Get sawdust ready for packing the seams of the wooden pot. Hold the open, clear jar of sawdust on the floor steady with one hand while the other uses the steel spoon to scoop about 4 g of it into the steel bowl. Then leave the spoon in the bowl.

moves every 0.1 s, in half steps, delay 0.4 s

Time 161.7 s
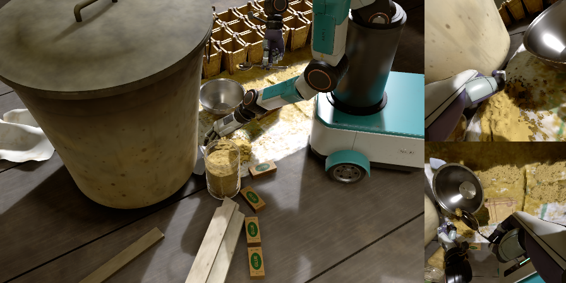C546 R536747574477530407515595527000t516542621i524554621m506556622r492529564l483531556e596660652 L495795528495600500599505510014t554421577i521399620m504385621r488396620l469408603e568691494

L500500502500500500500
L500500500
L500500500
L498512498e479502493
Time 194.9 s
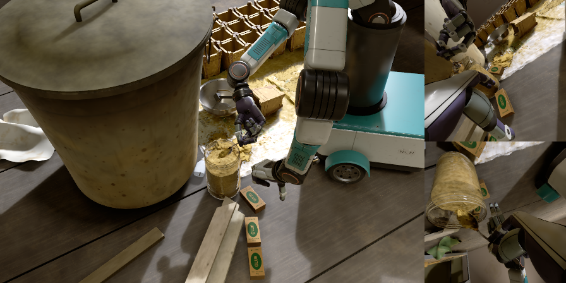C546 R510742477471501404567572480000t516541621i524554621m506554622r492529564l483531556e560688579 L531774460500600500561500421093t515510622i524397619m507395622r491469578l482468570e547648418

R484494503488510471500e479492493
R486494501488510471500e481492491
R486494501488508473500i498493497m500496498e483492489
R488496503488508477500
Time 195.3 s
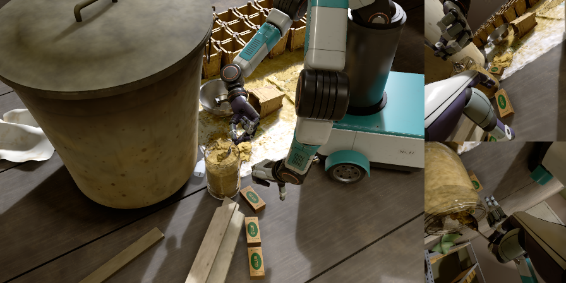C546 R506741478464498407580551468000t516541621i524554621m506554622r492529564l483531556e555687579 L531774460500600500561500421093t515510622i524397619m507395622r491469578l482468570e547648418

R490496503491506483500
R494496502495504490500 L498498500
R500492502500498502500
R508488503503492512500 L500500500
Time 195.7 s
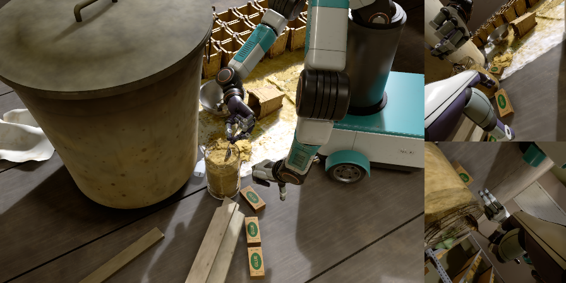C546 R503740478457498410586530459000t516541621i524554621m506555622r492529564l483531556e551685577 L532774459500600500561500421093t515510622i524397619m507395622r491469578l482468570e548648418

R512480503505488520500 L500500500
R518476505508486526500
R520474505510484527500
R522474504510482529500
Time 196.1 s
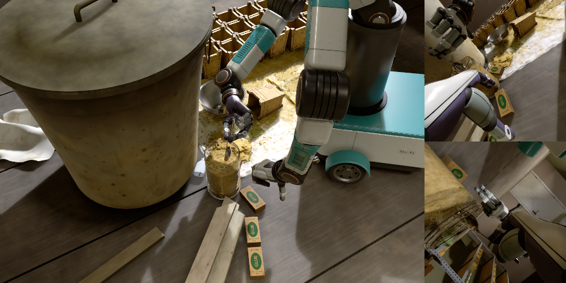C546 R502739479455498411587522456000t516541621i524554621m507555622r492529564l483531556e550685576 L531774459500600500561500421093t515510622i524397619m507395622r491469578l482468570e548648418

R523478512510480529500
R524488524512482527500
R525498538516482525500
R528506548518482525500
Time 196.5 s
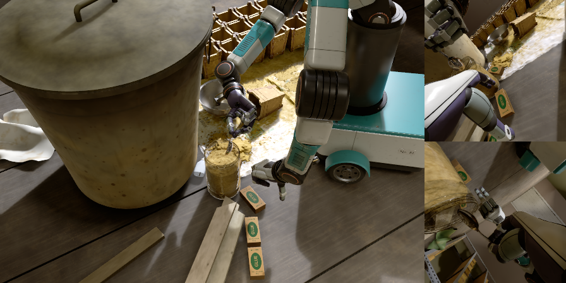C546 R505735480465496406586539466000t516541621i524554621m507555622r492529564l483531556e551686583 L531774460500600500561500421093t515510622i524397619m507395622r491469578l482468570e547648418

R528512552518484525500
R528512552520484525500
R524518552522486524500
R520526555522488526500e498486550
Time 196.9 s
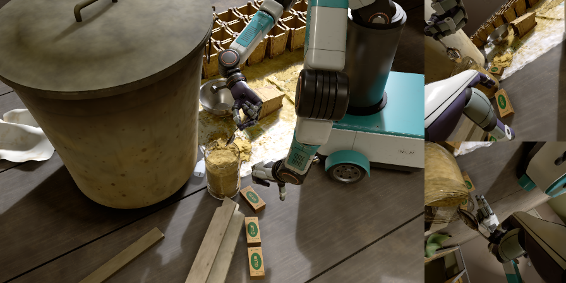C546 R511732485479500402579559483000t516541621i524554621m507555622r492529564l483531556e550686594 L531774460500600500561500421093t515510622i524397619m507395622r491469578l482468570e547648418

R514540555522494526500e501488544
R508552554524500524500
R502562552524506524500
R498568550524508524500
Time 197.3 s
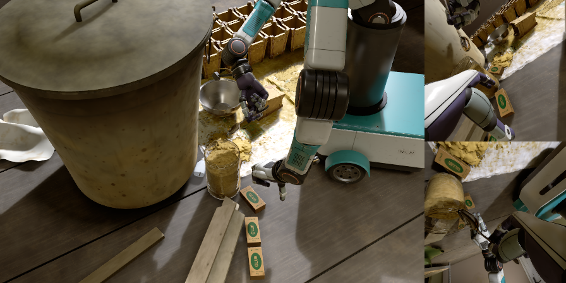C546 R517736497489513401567574502000t516541621i524554621m507555622r492529564l483531556e549684606 L531774459500600500561500421093t515510622i524397619m507395622r491469578l482468570e547648418

R497570548524508524500e548516501
R495570548526510524500e571524485
R497576548526508520500e576526470
R497582546527504516500e567524455
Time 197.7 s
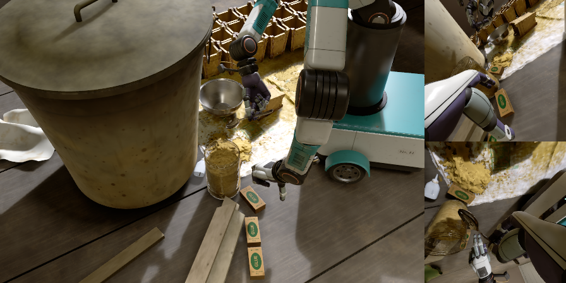C546 R519747509486527405551584517000t516541621i524554621m507555622r492529564l483531556e551682614 L531774459500600500561500421093t515510622i524397619m507395622r491469578l482468570e547648418

R499588542527500510500e546522445
R502588534526498502500e514514447
R504582524522496498500
R499574518516496499500
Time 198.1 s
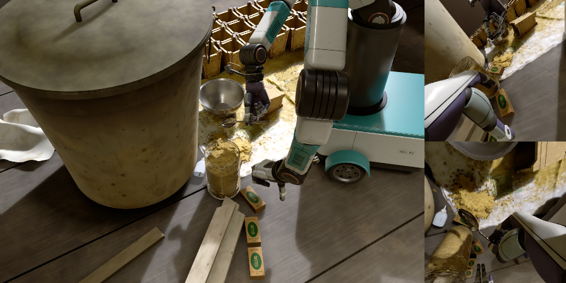C546 R518764520475541412537588530000t516541621i524554621m507555622r492529564l483531556e564686611 L531774459500600500561500421093t515510622i524397619m507395622r491469578l482468570e547648418

R499564508
R498552498504498500500
R497530486502490500500
R494510474500480502500
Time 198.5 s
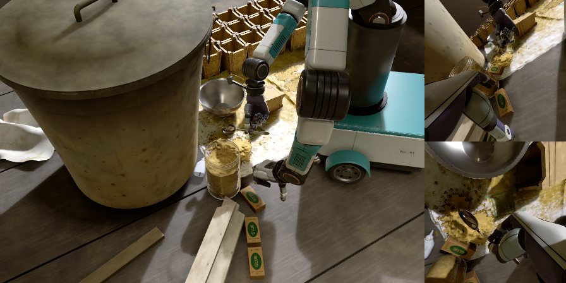C546 R518784527475555420533582547000t516541621i524554621m507555622r492529564l483531556e568689600 L532774459500600500561500421093t515510622i524397619m507395622r491469578l482468570e548648418

R492500468494476500500
R494496468486478499500
R494494478476486502500t500509496i499494498m499495498
R497494484468496504500
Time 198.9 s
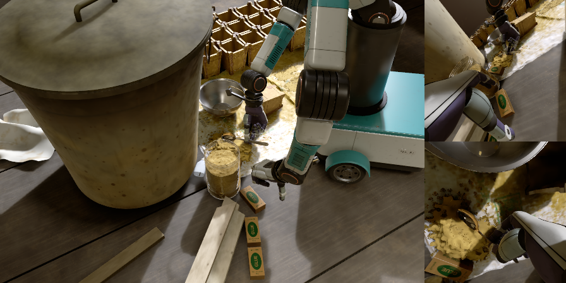C546 R518795527479558422531580551000t516541621i524554621m507555622r492529564l483531556e563689590 L531774460500600500561500421093t515510622i524397619m507395622r491469578l482468570e547648418

R497490488469500510500
R499484492471502518500
R504480496476504524500
R504474498480504526500
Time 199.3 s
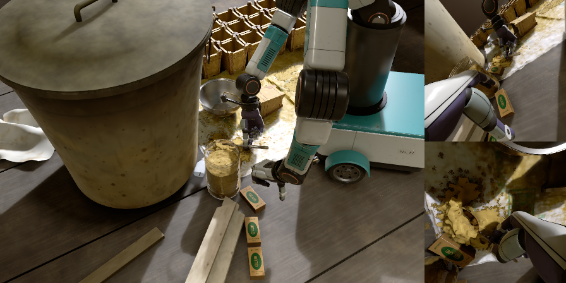C546 R517795521490549414523586546000t516541621i524554621m507555622r492529564l483531556e558688585 L531774460500600500561500421093t515510622i524397619m507395622r491469578l482468570e547648418

R508454503484502523500e552506554
R515434509487502519500
R521426511491502515500
R519428509493502515500
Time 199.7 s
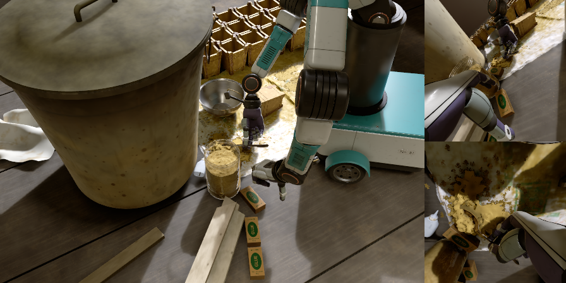C546 R516791519484528405513596526000t516541621i524554621m506555622r492529564l483531556e563689587 L531774460500600500561500421093t515510622i524397619m507395622r491469578l482468570e547648418

R515444507493500511500
R510462503494500506500
R504480502
hold
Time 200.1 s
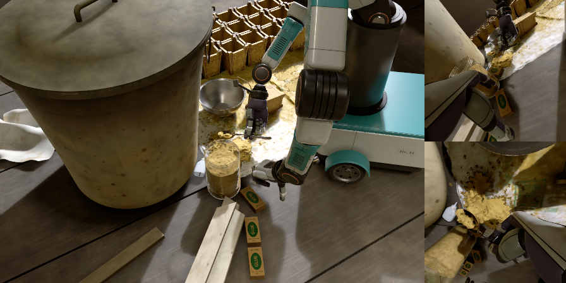C546 R519778520480516403499599517000t516541621i524554621m506555622r492529564l483531556e575690601 L531774459500600500561500421093t515510622i524397619m507395622r491469578l482468570e547648418

hold
hold
hold
hold
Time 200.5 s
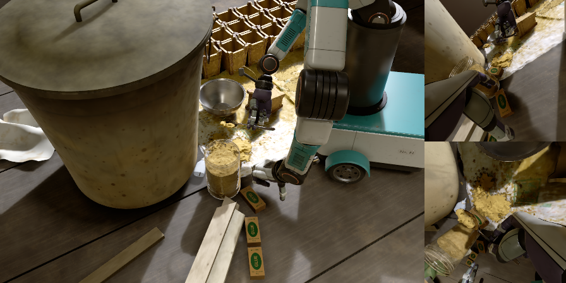C546 R521769521478512403493599514000t516541621i524554621m506555622r492529564l483531556e582689607 L531774459500600500561500421093t515510622i524397619m507395622r491469578l482468570e547648418

hold
hold
hold
L500498500
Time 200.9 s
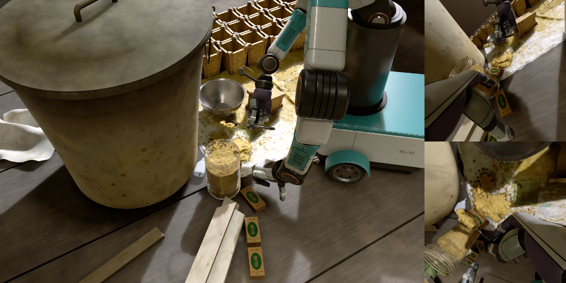C546 R521769521478512403493599514000t516541621i524554621m506555622r492529564l483531556e582689607 L531774460500600500561500421093t515510622i524397619m507395622r491469578l482468570e547648418

hold
hold
hold
hold
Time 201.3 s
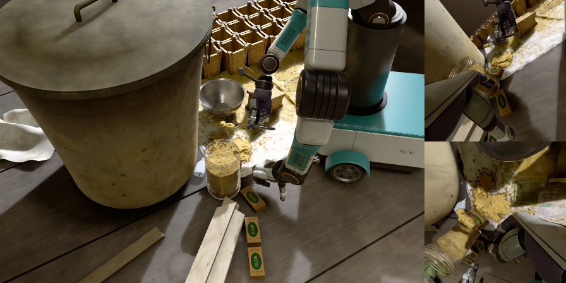C546 R521769521479512403493599514000t516541621i524554621m506555622r492529564l483531556e582689607 L531774459500600500561500421093t515510622i524397619m507395622r491469578l482468570e548648418

hold
hold
R500500500 L500500500
hold
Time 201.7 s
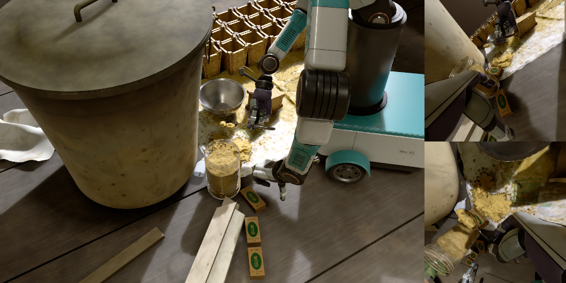C546 R521769521479512403493599514000t516541621i524554621m506555622r492529564l483531556e582689607 L531774459500600500561500421093t515510622i524397619m507395622r491469578l482468570e548648418

hold
hold
R500498500
hold
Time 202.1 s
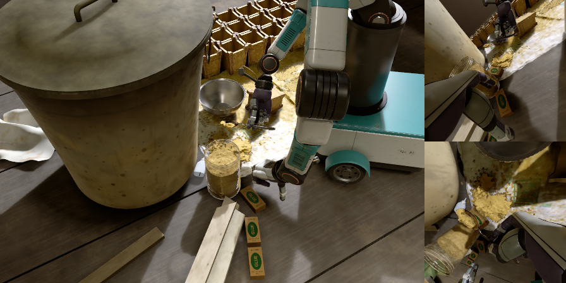C546 R521769521478512403494599514000t516541621i524554621m506555622r492529564l483531556e582689607 L531774459500600500561500421093t515510622i524397619m507395622r491469578l482468570e547648418

hold
Ri498493498m500497499
hold
hold
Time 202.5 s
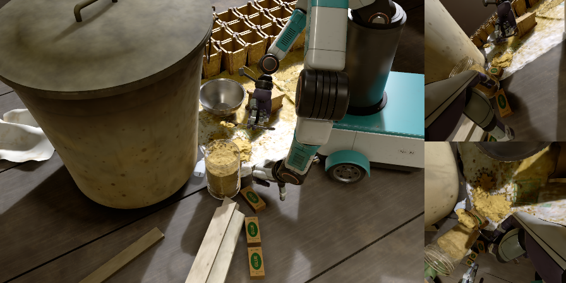C546 R521769521478512403493599514000t516541621i524554621m506555622r492529564l483531556e582689607 L531774459500600500561500421093t515510622i524397619m507395622r491469578l482468570e547648418

hold
hold
hold
hold
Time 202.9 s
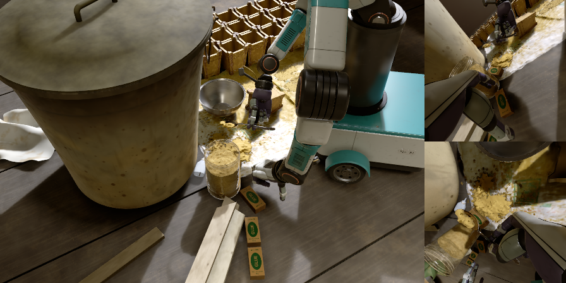C546 R521769521478512403493599514000t516541621i524554621m507555622r492529564l483531556e582689607 L531774459500600500561500421093t515510622i524397619m507395622r491469578l482468570e547648418

hold
hold
hold
hold
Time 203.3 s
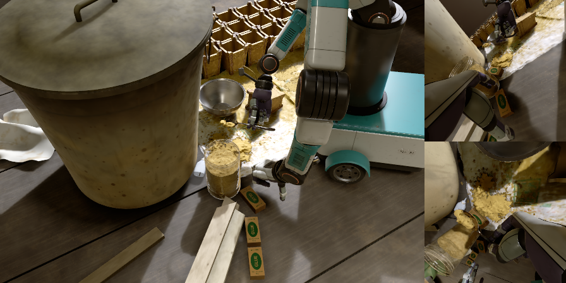C546 R521769521478512403494599514000t516541621i524553621m507555622r492529564l483531556e582689607 L531774459500600500561500421093t515510622i524397619m507395622r491469578l482468570e547648418

hold
hold
hold
hold
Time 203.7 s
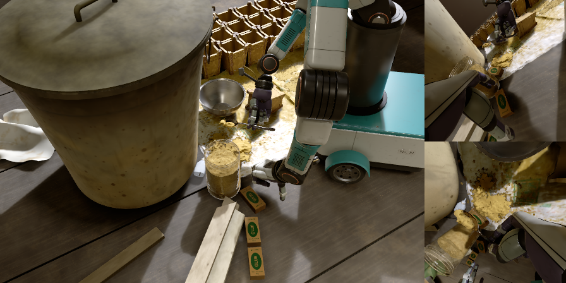C546 R521769521478512403494599514000t516541621i524553621m507555622r492529564l483531556e582689607 L531774460500600500561500421093t515510622i524397619m507395622r491469578l482468570e547648418

hold
hold
hold
R501486482
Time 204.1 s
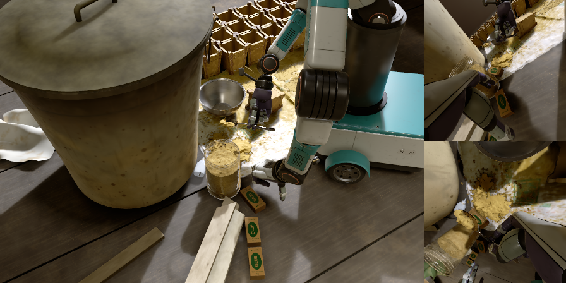C546 R521769521478512403494599514000t516541621i524553621m507555622r492529564l483531556e582689607 L531774460500600500561500421093t515510622i524397619m507395622r491469578l482468570e547648418

R501472464
R502458446500500498500
R501450434502500496500
R501446428502500496500
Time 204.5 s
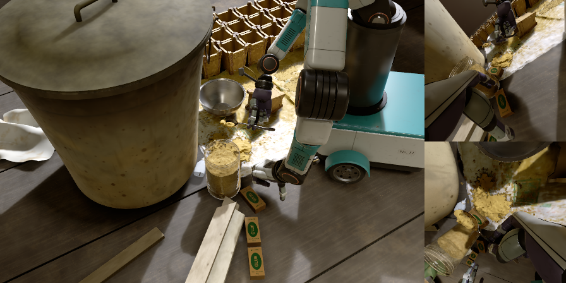C546 R521769521478512403494599514000t516541621i524553621m507555622r492529564l483531556e582689607 L531774459500600500561500421093t515510622i524397619m507395622r491469578l482468570e547648418

R501446426500500494500e511504451
R497450426497500488500e496504450
R493456426495500482500e486504447
R489466429492500476500e472502446
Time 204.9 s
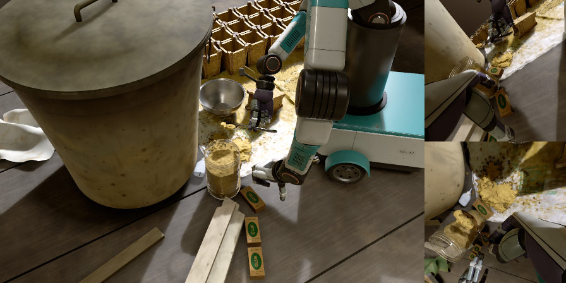C546 R521761510479513403495599514000t516541621i524553621m507555622r492529564l483531556e586690600 L531774459500600500561500421093t515510622i524397619m507395622r491469578l482468570e547648418

R485472431490500471500e460500445 L498498500
R485474433490502467500e450498449
R484476439490502465500e437496464 L500500500
R483482459488504467500e437496484 L500500502
